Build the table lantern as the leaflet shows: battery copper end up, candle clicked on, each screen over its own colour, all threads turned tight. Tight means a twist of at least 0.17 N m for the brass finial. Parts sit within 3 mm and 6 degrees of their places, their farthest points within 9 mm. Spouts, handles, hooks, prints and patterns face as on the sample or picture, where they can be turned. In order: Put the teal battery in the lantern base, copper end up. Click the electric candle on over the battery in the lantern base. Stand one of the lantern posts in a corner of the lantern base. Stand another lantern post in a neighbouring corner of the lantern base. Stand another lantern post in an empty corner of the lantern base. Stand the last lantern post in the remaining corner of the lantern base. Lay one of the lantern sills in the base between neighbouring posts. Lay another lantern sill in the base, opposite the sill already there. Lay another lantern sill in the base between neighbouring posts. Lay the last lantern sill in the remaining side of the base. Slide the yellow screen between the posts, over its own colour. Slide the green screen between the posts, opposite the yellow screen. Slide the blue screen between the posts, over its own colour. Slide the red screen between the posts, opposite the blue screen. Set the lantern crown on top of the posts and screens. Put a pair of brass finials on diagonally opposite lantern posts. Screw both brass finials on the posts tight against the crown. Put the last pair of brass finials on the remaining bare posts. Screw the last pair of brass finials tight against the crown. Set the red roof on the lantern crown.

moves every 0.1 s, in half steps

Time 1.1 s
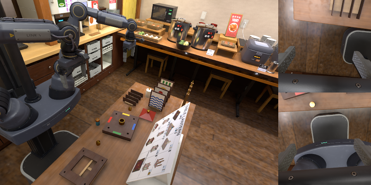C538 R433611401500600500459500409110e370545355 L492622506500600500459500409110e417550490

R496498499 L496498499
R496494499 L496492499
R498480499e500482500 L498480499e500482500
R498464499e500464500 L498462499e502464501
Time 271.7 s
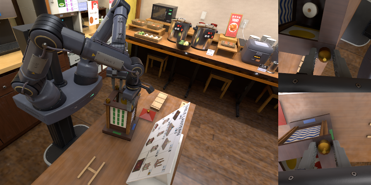C538 R504633387500600500472500404031e433544370 L481634426500600500400500503031e474539495

R498498501500386500500 L498500501500386500500
R498498499500386500500 L498498499500386500500
R498500499500386500500 L498498499500386500500
R498500501500386500500e507520469 L498498499500386500500
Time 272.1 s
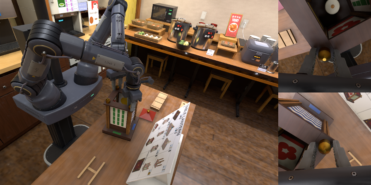C538 R504633387500600500553500415031e434547364 L481634426500600500432500427031e470537493

R498498501500388500500 L498500501500388500500
R498498499500384500500 L498500499500384500500
R498500499501386498500 L498498499500386500500
R498500501501388498500 L499498502500388500500e492494493
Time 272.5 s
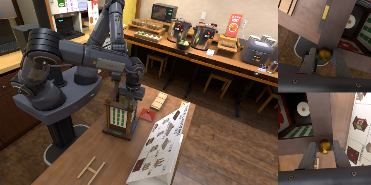C538 R504633387500600500598500483031e435551358 L481634426500600500508500400031e466534491

R498498501500388500500 L498498501500386500500
R498498501498386499500 L498500501500384500500
R498500499500384500500 L498500499501386498500
R498500499500394500488 L498498499500396500488
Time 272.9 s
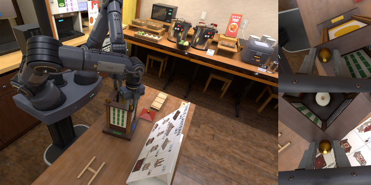C538 R503633388500600500579500561031e436555353 L481634426500600500580500439031e464533489

R498498499500432500500 L498498501500432500500
R498498501e503510490
R498498501501496498500 L498500501500496500500
hold
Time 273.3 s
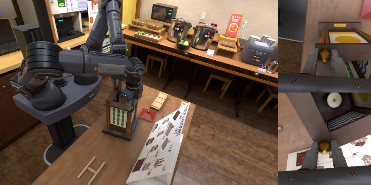C538 R504633387500600500557500582023e436557351 L481634426500600500594500466023e462532489

R498498501500500500500
R498498501500500500495 L498500499500500500495
hold
hold
R498502499 L498502501
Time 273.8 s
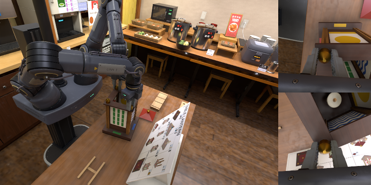C538 R503633388500600500557500582023e436557351 L481634426499600500594501466023e463532489

R498504499500508500500 L498506501498508499500
R498506499500544500500 L498506501500544500500
R498506501500582500500 L498506501500582500500
R498506499500604500500 L498506501500602500500e521512508
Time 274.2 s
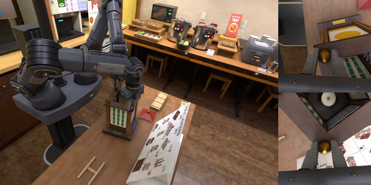C538 R503633388500600500579500561023e436555353 L481634426500600500580500440023e463532489

R498504499500606500500 L498506501500606500500
R498504499500608500500 L498506501500608500500
R498504501500608500500 L498506501500610500500
R498504501500608500500 L497506503500608500500
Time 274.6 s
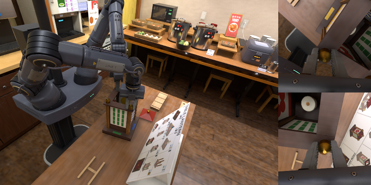C538 R503633388500600500599500489023e435551358 L482634426500600500515500401023e467534491

R498504499500608500500 L497506503500608500500
R498504499500608500500 L497506503502608501500
R498504499500608500500 L497506503502608501500e525516507
R498504499500610500500 L497506503500608500500
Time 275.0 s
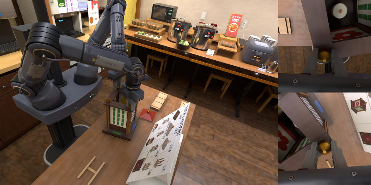C538 R504634388500600500563500422023e434548363 L481634426500600500441500419023e470536493

R498504499500608500500 L497506503500608500500
R498504499500608500500e501492519 L497506503500608500500
R498504499500610500500 L497506503502610501500
R498504499500608500500 L497506503502608501500e529520508
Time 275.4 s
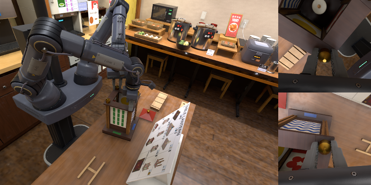C538 R504634388500600500490500400023e433545368 L481634426500600500401500484023e474539495

R498504501500608500500 L497506503500608500500
R498504501500608500500 L499506504500608500500
R498504499500606500500 L499506502500606500500
R498504499502608501500 L499506502500608500500e535528510
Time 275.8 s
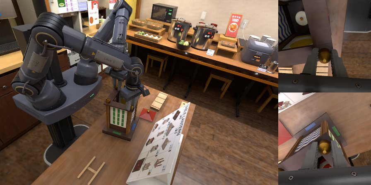C538 R504634388500600500424500436023e433543374 L481634426500600500418500557023e479543497

R498504499500610500500 L499506502500610500500
R498504499500608500500 L498504501500608500500
R498504499500608500500 L498504501500608500500
R498504499500608500500 L498504501500608500500e537536511
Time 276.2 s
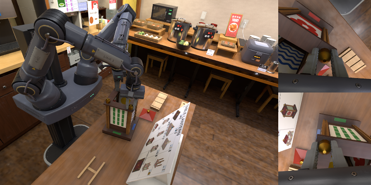C538 R504634388500600500400500509023e433541381 L481634426500600500483500599023e485548499

R496504499500608500500 L498504501500608500500
R496504499500608500500 L498504501500608500500
R496504499500608500500 L498504501500608500500
R498504499500606500500 L498504501500606500500e536546506
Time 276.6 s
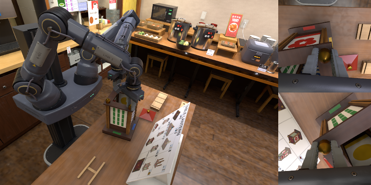C538 R504634388500600500435500576023e433540388 L481634426500600500557500582023e491555501

R498502499499602502510 L498504499500600500510
R498500499499564502508 L498500499500564500508
R498496499500526500500 L498496499500526500500
hold
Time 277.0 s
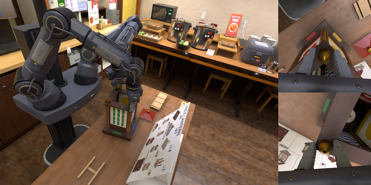C538 R504634388500600500479499598032e433541393 L481634426500600500589500546033e496561501

R496496501498492499500 L498496501500492500500
R496498501498452499500 L498498501500452500500
R498500501500410500500 L498500499500410500500
R497500497500392500500 L496500499500392500500e473464494
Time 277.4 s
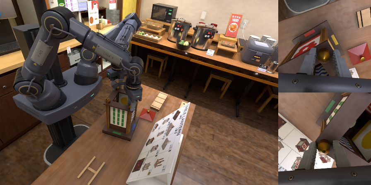C538 R504633388500600500448500585031e433540390 L481634426500600500569500573031e492557501

R497498497500388500500 L496498499500388500500
R498498499502388501500 L498498499500388500500
R498500499502388501500e502508457 L498498499500388500500
R498500499500386500500 L498500499500386500500
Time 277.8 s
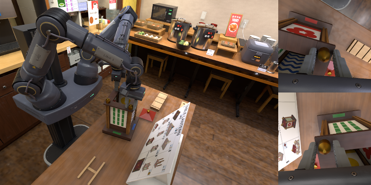C538 R504633388500600500402500520031e433541382 L481634426500600500494500600031e485549500

R498498499501384498500 L498500499500386500500
R498498501501386498500 L498498501500386500500e474476488
R498500499500386500500 L498498501500386500500
R498500501500386500500 L498500499500384500500
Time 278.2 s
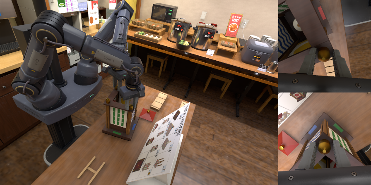C538 R504633388500600500420500440031e433543375 L481634426500600500422500562031e479543498

R498500499500386500500 L498500499500384500500
R496498499500384500500 L498498499502386501500
R496500499500386500500 L498498501502386501500e482488489
R498500501500386500500 L498498501500386500500
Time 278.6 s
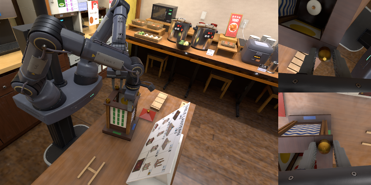C538 R504633387500600500491500400031e433545368 L481634426500600500401500484031e474539495

R498500501500386500500 L498500501500386500500
R498498501500388500500 L498498499501388498500
R498498499500386500500 L498498499501386498500
R498498499500386500500 L498500499500386500500
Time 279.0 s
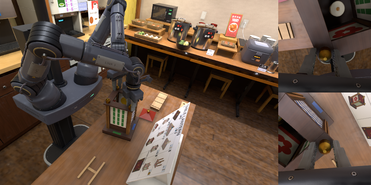C538 R503633388500600500568500427031e434548363 L481633426500600500447500415031e469536493

R498498501500388500500e507520469 L498500501500386500500e492494493
R498500501501384498500 L498498501500384500500
R498500499501386498500 L498498501500386500500
R498500499500384500500 L498498499500386500500
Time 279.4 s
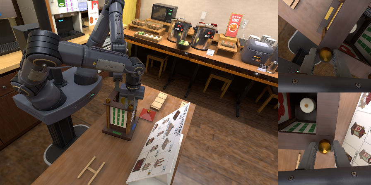C538 R504633387500600500600500502031e435552357 L481634426500600500528500404031e466534491

R498498501500388500500 L498500499500388500500
R498498501500388500500 L498500499500388500500
R498498499500394500486 L496498501500394500486
R498500499501434498500 L498498501501434498500
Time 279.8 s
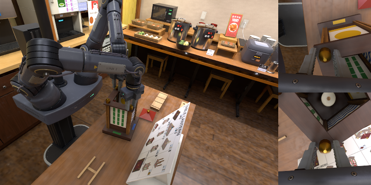C538 R503633387499600500568500574031e436556352 L481634426499600500588501453031e463532489

R498500501501474498500 L498500501501474498500
L498500499500496500500
L498500501
hold
R498498501500500500492 L498500501500500500492
hold
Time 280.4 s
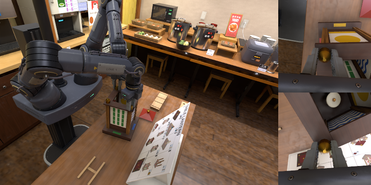C538 R503633387500600500559500581023e436557352 L481634426500600500593500464023e462532489

hold
R498502501 L498504501
R498504501500508500500 L498506501500508500500
R498506499500544500500 L498506501500544500500
R498506499500584500500 L498506501500584500500e519510507
